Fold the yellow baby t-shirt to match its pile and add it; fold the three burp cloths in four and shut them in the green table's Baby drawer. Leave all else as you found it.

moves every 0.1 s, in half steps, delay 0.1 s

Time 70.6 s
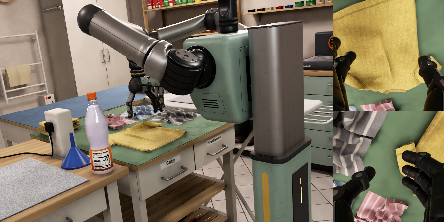C514 R481594675499600500480500402040t500471645i523528646m500528647r477528647e553502668 L465587612500600500412500452108t500562649i523417643m500437650r477416642e443492544

Li500489491r500491493
Lr500493495
Rt500503500i500498500m500497500r500496500 L504498499t500498499m500502499r500495496
R499500498t500505500i500496500m500495500r500495500 L512498503500498500500t500494500m500506500
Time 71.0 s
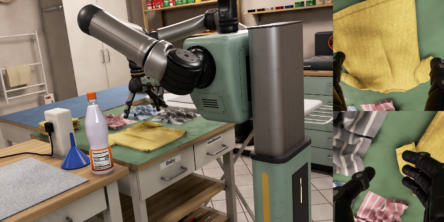C514 R481594675499600500480500402040t500471645i523528646m500528647r477528647e553502668 L465587612500600500412500452126t500576645i523399630m500427647r477398630e443492545

Ri500496500 L521500508500496500500t500490500m500509500
R497500495500498500500t500503499i500499500m500499500r500498499 L528500510502494501500t500490499m500510500
R495502494t500511497i500494499m500494499r500493498 L532500513502494501500t500490499m500511499
R495502494t500501500i500498500m500499500r500499500 L532502513500494500500t500492499m500511499
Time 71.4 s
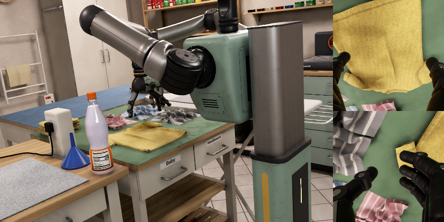C514 R480595675500600500480500402031t500475645i523525646m500524646r477523646e552503667 L470587614500600500414500449110t500565645i523398629m500438647r477400632e445493548

R497502495500498500500t500505499i500498500m500497500r500497500 L532502513500494500500t500494500m500511500
R497502495t500496502i500501501m500501501r500502501 L532502513500494500500t500494500m500511500
R495504494500498500500t500497501 L530504511500494500500t500493500m500511500
R495504494m500501500r500502500 L528506510500494500500t500492500m500512500
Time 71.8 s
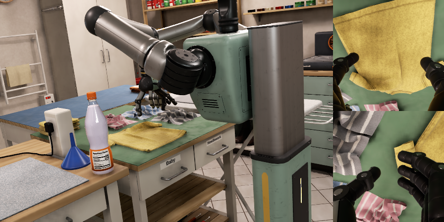C514 R479596674500600500481500402026t500478644i523523646m500522647r477521646e551503667 L476588618500600500416500445089t500558645i523398629m500451646r477400632e448494554

R495504494 L528506512502494501500t500492500m500512500
R495504496500498500500r500501500 L528506512502494501500t500491499m500512500e515502521
R497504497t500499500 L528506510500494500500t500491500m500512500
R497506495500498500500 L528506510500494500500t500491500m500512500
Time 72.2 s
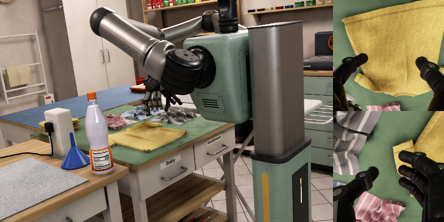C514 R478597674500600499483499402029t500476645i523523647m500523647r477523646e550504667 L482589621499600500419499441067t500549645i523398629m500465646r477400632e452494558

R497506495 L526508510501494498500t500491500m500511500
R495506494 L524508509501494498500t500491500m500505500
R495506494500498500500 L525510507502494501500t500490500m500504500
R495506494 L525510507502494501500t500489500
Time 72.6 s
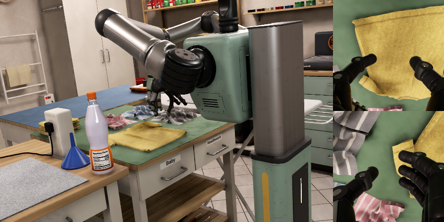C514 R477599673500600499483499401030t500476645i523523647m500523647r477523646e549505667 L487591624500600500421500438048t500541645i523398629m500475646r477400632e453496562

R497506495502498501500 L524508509500494500500t500488500
R497506495 L524508509500494500500t500499500m500502500
R497506497500498500500 L524510509500494500500t500496499i500502502m500509498r500498498
R495506496 L523510507500494500500t500498500i500499500m500500501r500497497
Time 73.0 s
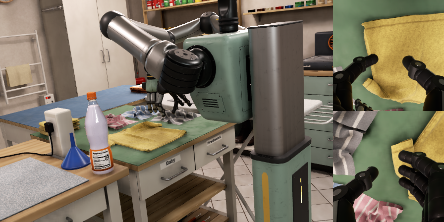C514 R476601673500600500485500401030t500475645i523523647m500523647r477523646e548506666 L493594626500600500424500435036t500530645i523398629m500477646r477400632e457498566

R495506494 L521512506502494501500t500495500m500498501
R495508494500498500500 L521512506502494499500t500495500m500496501
R497508495 L521514506501496498500r500496496
R497508497 L519518507500496500500
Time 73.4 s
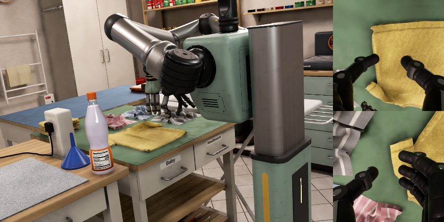C514 R475603672500600499486499401030t500475645i523523647m500523647r477523646e546507666 L498597629500600500428500431031t500527645i523398630m500478647r477401632e460502570

R497510497502498501500 L519520507500496500500
R495512494 L519522506500496500500
R495512494500498500500 L518524503502496501500
R497510495 L518524503502496501500e515514515
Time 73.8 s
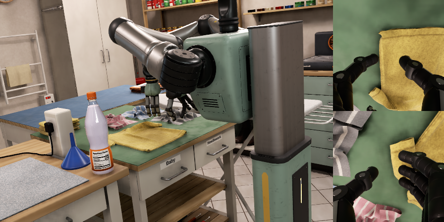C514 R474606672500600500487500401030t500475645i523523647m500523647r477523646e545509666 L502602631500600500430500429030t500525645i523399630m500477647r477401632e462505574

R497510495500498500500 L515524504500496500500
R497510497 L515522504500496500500
R497510497500498500500 L512518501
R499506498 L508514500500498500500
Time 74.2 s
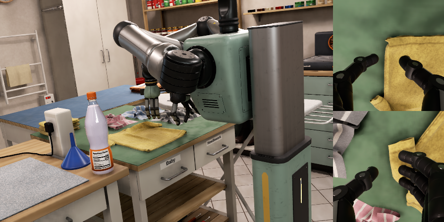C514 R473608672500600500489500401030t500475645i523523647m500523647r477523646e544510666 L505607632500600500432500427030t500525645i523399630m500477647r477401632e465508577

R499502496 L506508500
hold
R501500496 L501500498
hold
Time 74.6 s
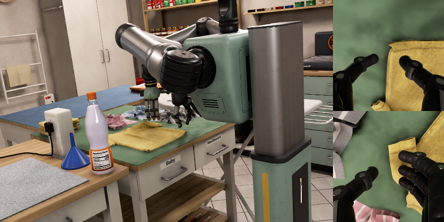C514 R473609672500600499489499401030t500475645i523523647m500523647r477523646e543511666 L507609633500600500433500426030t500525645i523399630m500477647r477401632e466509578

R501498498
hold
hold
R501496496 L499496496
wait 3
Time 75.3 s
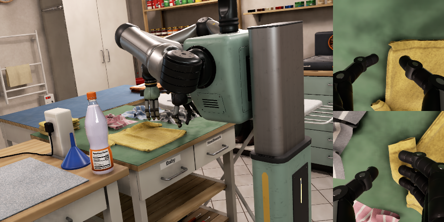C514 R473609672500600499489499401030t500475645i523523647m500523647r477523646e543511666 L506609633500600500433500426030t500525645i523399630m500477647r477401632e466509578

R501504498 L501506498
R501510498 L501512498502498501500
R501518496 L501518498
R499522496502500499500 L501522498
R499522496 L501522498
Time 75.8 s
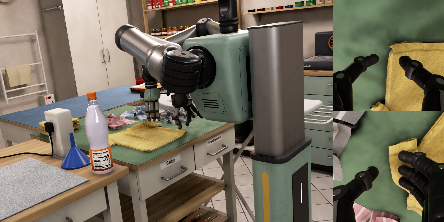C514 R473612671500600500489500401030t500475645i523523647m500523647r477523646e542513666 L506612633499600500433500425030t500525645i523399630m500477647r477401632e466512579

R501518496 L501520498501500498500
R501514496 L501514498
R501510498 L501510498
hold
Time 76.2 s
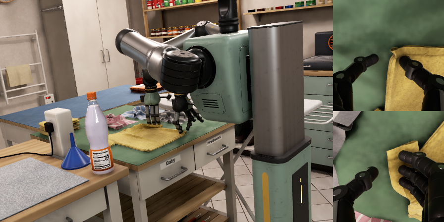C514 R473616671501600500489500401030t500475645i523523647m500523647r477523646e542515666 L506616633500600500433500425030t500525645i523399630m500477647r477401632e465514579

hold
hold
hold
R501500496 L501502498
R501502496
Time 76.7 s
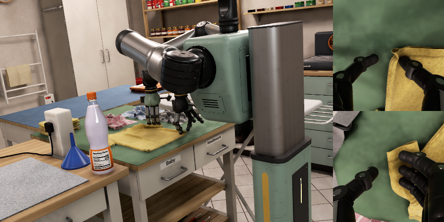C514 R473617671500600500489500401030t500475645i523523647m500523647r477523646e542515666 L507617633500600501433501425030t500525645i523399630m500477647r477401632e465515579

R501504498 L501502496
L501504496t500499500
R501502496
R501502496 L501502498
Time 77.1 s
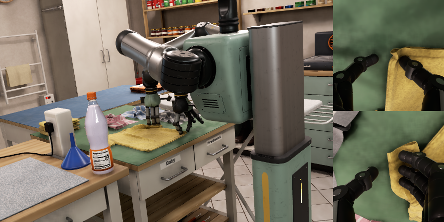C514 R473618671500600500489500401030t500475645i523523647m500523646r477523646e542516666 L507618633500600500433500425030t500525645i523399630m500477647r477401632e465515580

R501502498
Rm500501500
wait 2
Rt500503500i500496500m500497500r500497500 Lt500497500m500504500r500497497
Rt500505500i500495500m500496500r500495500 Lt500495500m500505500
Ri500495500 Lm500505500
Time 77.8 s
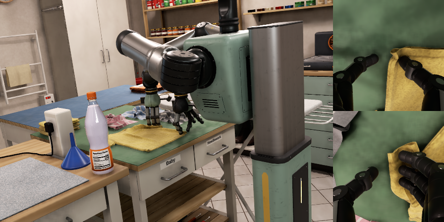C514 R473618671500600500489500401029t500476645i523523647m500522646r477522646e541516666 L506618633500600500433500425029t500525645i523399630m500478647r477401632e466515580

Rt500505500i500495500m500496500r500495500 Lt500496500m500506500
Rt500505500i500495500m500496500r500495500 Lt500496500m500506500
Rt500505500i500495500r500495500 Lt500496501m500506500
Rt500505500i500495500m500496501r500495500 Lt500496501m500506500
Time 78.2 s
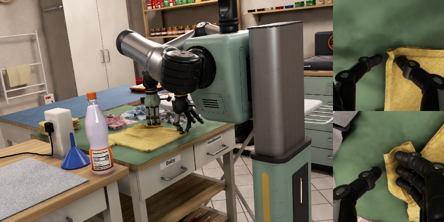C514 R473618671501600500489500401019t500481645i523517647m500517646r477517647e541516666 L506618633500600500433500425018t500520645i523399630m500484647r477401633e466515580

Rt500505500i500495500m500496501r500495500 Lt500496500m500506499
Rt500505500i500495500m500496500r500495500 Lt500495500m500506500
Rt500505500i500495500m500495500r500495500 Lt500494500m500505500
Rt500505500i500495500m500495500r500495500 Lm500505500
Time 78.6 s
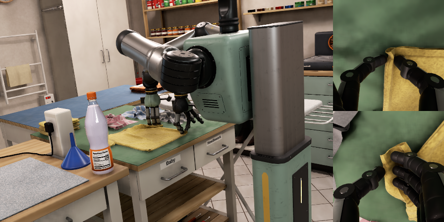C514 R473618671501600500489500401008t500487645i523511647m500512646r477511647e541516666 L506617633500600500433500425007t500516645i523399630m500492647r477401633e466515580

R501502498t500505500i500495500r500495500 Lt500495500m500506500
Rt500505500i500495500m500495500r500494500 Lt500495500m500506500
Rt500505500i500495500m500495500r500494500 L501502498t500497500
Rt500505500i500495500m500495500r500494500 Lt500495498i500499499m500508496r500497497
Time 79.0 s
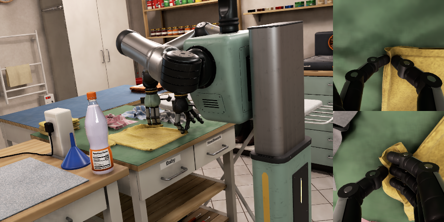C514 R473618671500600500489500401000t500491645i523506647m500509647r477507647e541516666 L506617633500600500433500425000t500513645i523399630m500495648r477401633e466515580

Rt500506500i500495500m500499500 Lt500490496i500502502m500515492r500499500
Rt500506497i500498499m500495498r500497498 L501502498t500486494i500506505m500519489r500503503
Rt500511495i500496498m500492497r500495497 Li500508506r500506504
R501502498t500514493i500494497m500489496r500493497 Li500508506m500519490r500506505
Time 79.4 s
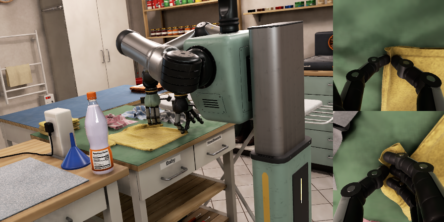C514 R473618671500600500489500401000t500492646i523501647m500509648r477502647e541516666 L506617633500600500433500425000t500512645i523401632m500496647r477402633e465515580

Ri500495498 Li500506505r500507505
Rr500496499 Li500507504r500507504
hold
Li500502501r500505503
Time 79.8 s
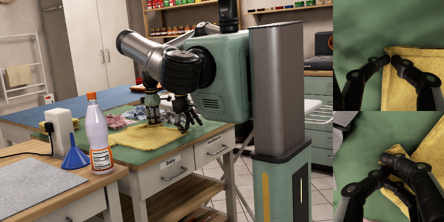C514 R473618671500600500489500401000t500494645i523497644m500510648r477496644e541516666 L506617633500600500433500425000t500512645i523411640m500496647r477412640e465515580

L501504496i500497498r500507504
Lr500507504
L501502498r500505502
Lr500503501
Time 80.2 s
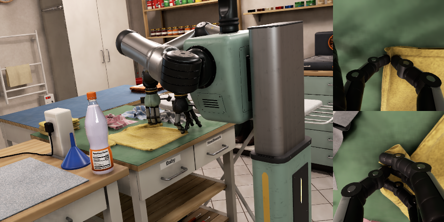C514 R473618671500600500489500401000t500494645i523496644m500510648r477495644e541516666 L506617633500600501433500425000t500512645i523415643m500496647r477418643e465515579

Li500497498r500502501
R501500496 Lr500502501
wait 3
R501496498500498500500 L501500496
R500490500500496500500 L501496496500500500500
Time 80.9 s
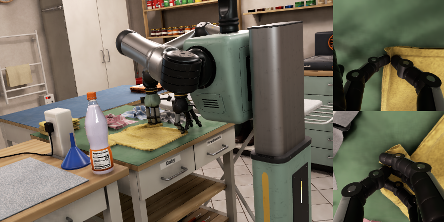C514 R473618671500600500489500401000t500495645i523496644m500510648r477495644e542516666 L506617633500600500433500425000t500512645i523414642m500496647r477422645e465515579

R499486502500496500500 L501492498
R501480504499496502500 L501490498
R500480506499494502500 L499490496
R500484508500492500500 L500490494
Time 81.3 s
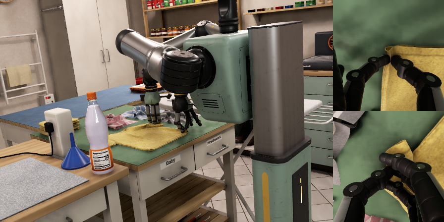C514 R473615673500600500493500400000t500499643i523496644m500510649r477495644e542515666 L506616633500600500433500425000t500512645i523414642m500496647r477422645e465514579

R499488510500490500500 L499490496
R498490514500488500500 L497492497
R497492516500488500500 L497492497
R496492513500490500500t500495502i500508503m500493498r500509503 L499494496
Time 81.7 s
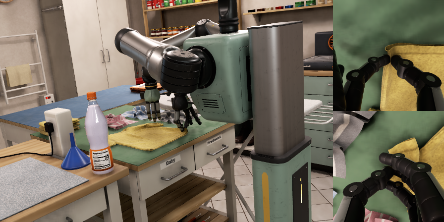C514 R472613676500600500501500400000t500499643i523496644m500511649r477495644e542513666 L506614633500600500433500425000t500512645i523414642m500496647r477422645e465513579

R497494510502494501500 L499496496
R498496508502496501500i500507502r500508502 L499496496
hold
Ri500501500
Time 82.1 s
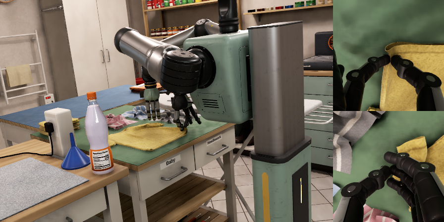C514 R472612679500600500505500400000t500495645i523503647m500509649r477503647e542513665 L506614632500600500433500425000t500512645i523414642m500496647r477422645e465513578

Rt500501500
hold
Rr500499500
Rt500500499
hold
hold
Rt500501500i500499500
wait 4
R501498496498500499500t500499500i500501500m500497498r500501500
Rt500492501i500508501m500504499r500508501
R502498494498500499500t500482501i500518501m500512499r500518501
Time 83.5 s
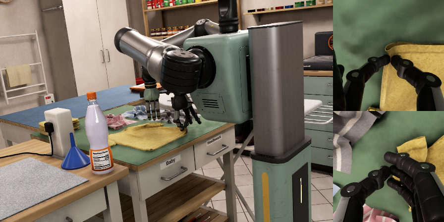C514 R472612679500600499505499400000t500494645i523503647m500508649r477503647e541513665 L506614632500600500433500425000t500512645i523414642m500496647r477422645e465513578

R500496492496502499500t500478500i500517500m500518499r500517500
R500496492i500518499m500516499r500518499
R500496492496502501500m500510499
R502496492496502501500
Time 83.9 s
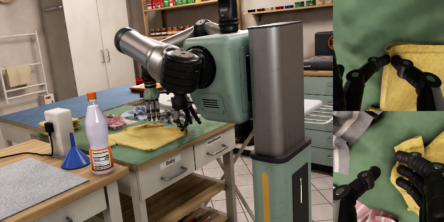C514 R472612678500600497505497400029t500476645i523520647m500523647r477520647e541513665 L506614632500600500433500425000t500512645i523414642m500496647r477422645e465513578

R502496494496502501500i500503500r500503500
R500496492496502499500
R500496492496502499500
R500498492496502499500
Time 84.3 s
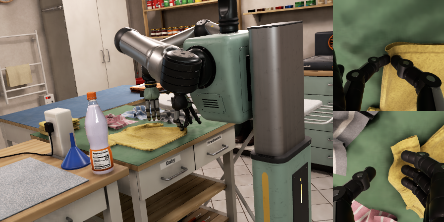C514 R472611677500600494503494400038t500472645i523527646m500527647r477527646e542513665 L506614632500600500433500425000t500512645i523414642m500496647r477422645e465513578

R502498492496502499500
R502496492498502501500
R502496494498502501500
R502496494498502499500
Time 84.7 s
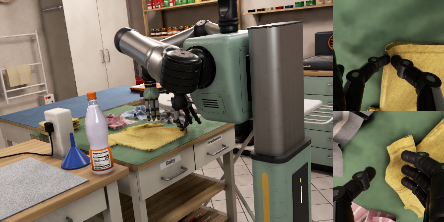C514 R472611676500600491501491400038t500471645i523527646m500527647r477527646e542514666 L506614632500600500433500425000t500512645i523414642m500496647r477422645e465513578

hold
R499498496
hold
hold
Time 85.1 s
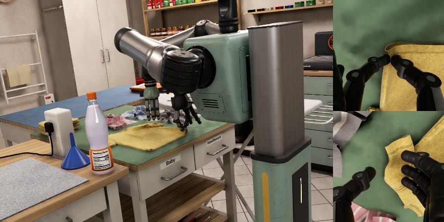C514 R472611675500599490501490401038t500471645i523527646m500527647r477527646e542514666 L506614632500600500433500425000t500512645i523414642m500496647r477422645e465513578

R502506494
R500516492
R500520492498502499500
R500518494
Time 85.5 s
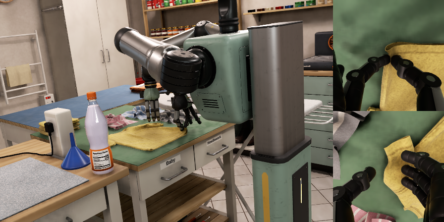C514 R472613674500599490500490401038t500471645i523527646m500527647r477527646e541516666 L506614632500600500433500425000t500512645i523414642m500496647r477422645e465513578

R500518494
R500516492
R500508494
R501502496
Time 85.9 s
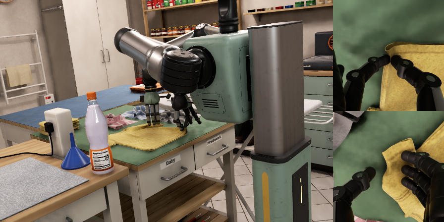C514 R472617674501599489500489401038t500471645i523527646m500527647r477527646e541518666 L506614632500600500433500425000t500512645i523414642m500496647r477422645e465513578

hold
hold
hold
R501500498
R501502498
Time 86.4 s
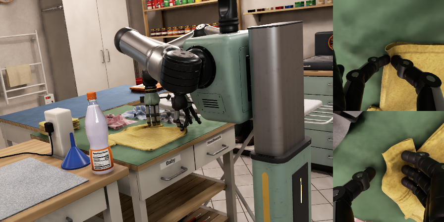C514 R472618673500599489500489401038t500471645i523527646m500527647r477527646e541518666 L506614632500600500433500425000t500512645i523413642m500496647r477422645e465513578

R501502496
R501502496
R501504496
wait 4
Rt500503500i500497500m500496500r500497500
Rt500504500i500495500m500495500r500495500
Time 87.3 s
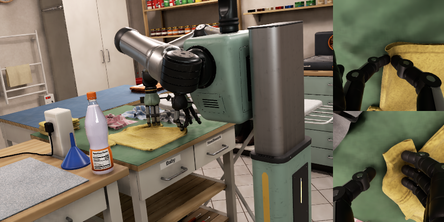C514 R472618674500599489500489401038t500472644i523527646m500527647r477527646e541518666 L506614632500600500433500425000t500512645i523413642m500496647r477422645e465513578

Rm500495500
Rt500504500i500495500m500495500r500496500
Rt500504500i500495500m500495500r500496500
Rm500495500r500496500
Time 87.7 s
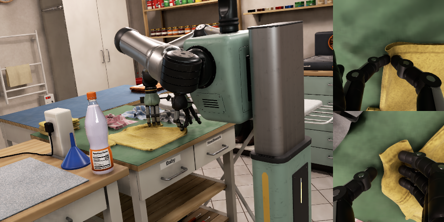C514 R472618674500599489500489401030t500474644i523522646m500522647r477522646e541518666 L506614632500600500433500425000t500512645i523413642m500496647r477422645e465513578

Rt500504500i500495500m500495500r500496500
Ri500495500m500495500r500496500
Rt500504500m500495500r500496500
Rt500504501i500495500m500495500r500496500
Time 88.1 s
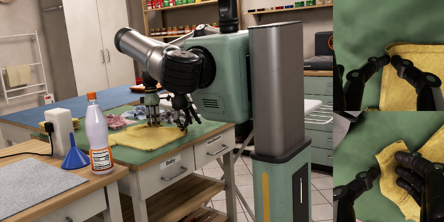C514 R472618674500599489500489401022t500477644i523517646m500516647r477518646e541519666 L506614632500600500433500425000t500512645i523413642m500496647r477422645e465513578

Ri500495500m500495500r500496500
Rt500504500i500495500m500495500r500495500
R502504494t500505500i500495500m500494500
Rt500505500i500495500m500494500r500495500
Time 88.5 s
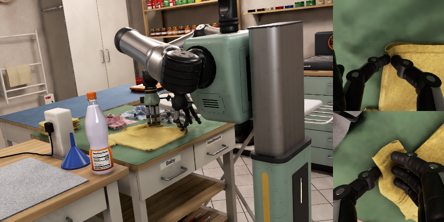C514 R472618674500599489500489401012t500481645i523511647m500511647r477513646e541519666 L506614632500600500433500425000t500512645i523413642m500496647r477422645e465513578

Rt500505500i500495500m500494500r500495500
Rt500505500i500495500m500494499r500495500
Rt500505500i500495500m500493499r500495500
Rt500505500i500495500r500495500
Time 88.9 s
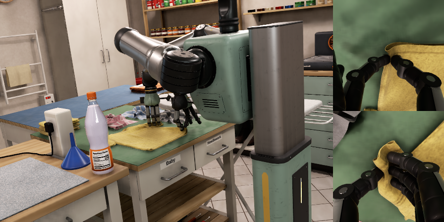C514 R472618673500599489500489401004t500485645i523506647m500506647r477508647e541519666 L506614632500600500433500425000t500512645i523413642m500496647r477422645e465513578

Rt500505500i500495500m500497499r500495500
Rt500504500m500498499r500495500
Rt500505498i500498499m500495498r500498499
Rt500509496i500496498m500491497r500497498
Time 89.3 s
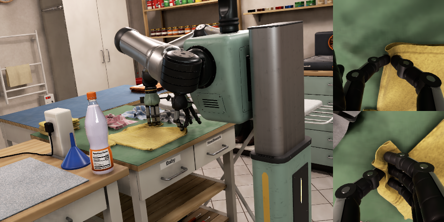C514 R472618673500599489500489401002t500486646i523502647m500506648r477503647e541519666 L506614632500600500433500425000t500512645i523413642m500496647r477422645e465513578

Rt500513494i500494497m500489496r500495497
hold
hold
hold
hold
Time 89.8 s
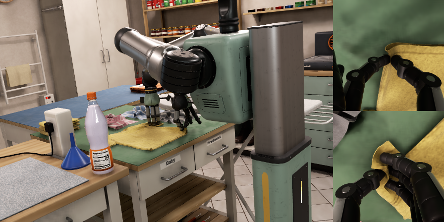C514 R472618673500599489500489401001t500487645i523497645m500506648r477499645e541519666 L506614632500600500433500425000t500512645i523413642m500496647r477422645e465513578

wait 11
R501498498
R502494499
R502488501502500501500
R502484501m500488495
R500482500
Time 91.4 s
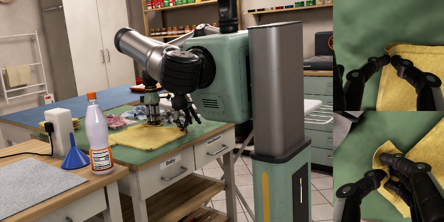C514 R472617674500599489500489401001t500489645i523497644m500507649r477499645e541518666 L506614632500600500433500425000t500512645i523413642m500496647r477422645e465513578

R500482500
R501486498
R501492498
R501496498
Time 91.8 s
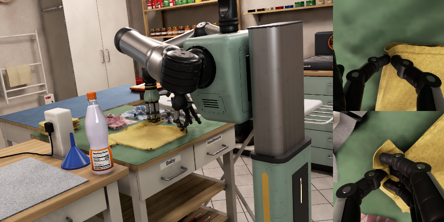C514 R472614674500599490500490401000t500489645i523496644m500507649r477498644e542516666 L506614632500600500433500425000t500512645i523413642m500496647r477422645e465513578

hold
hold
R498490493502504501500 L498496493
R495482490502510501500 L496492491501500498500
R491476487502518501500 L495488488503500497500
